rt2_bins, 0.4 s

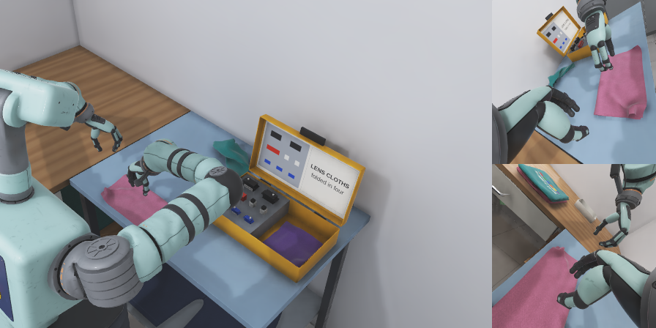R 432 139 874, -1 0 -100, 8 100 0, 39, tips 13 13 104, 18 65 105, 3 66 105. L 456 312 909, -5 -6 -100, -76 65 0, 29, tips 12 -19 104, 18 -60 105, 3 -60 105. Base. Camera -219 -754 1910, 60 47 -65, 65 -76 6

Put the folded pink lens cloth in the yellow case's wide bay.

0 131 134 126 129 126 143 131 128 128 128 128 128 128 128 128 128 131 132 131 128 128 129 164 128 128 128 128 128 128 128 128 128 128 128 128
